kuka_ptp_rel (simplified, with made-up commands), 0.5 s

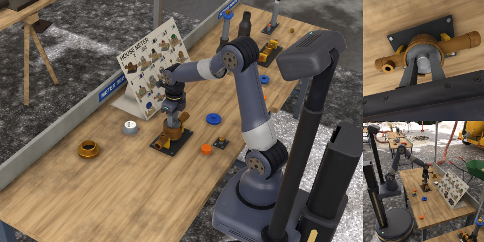R joints 14 33 91 0 57 -14, 481 -104 98, -1 0 -100, 1 -100 0, 25. Torso joints 506. Base. Camera -198 1167 1314, 34 -68 -64, -87 -49 6

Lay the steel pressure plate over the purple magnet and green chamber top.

PTP_REL {A1 -0.04, A2 0.19, A3 -0.04, A4 0.01, A5 -0.09, A6 -0.02}
GRIP(40.0)
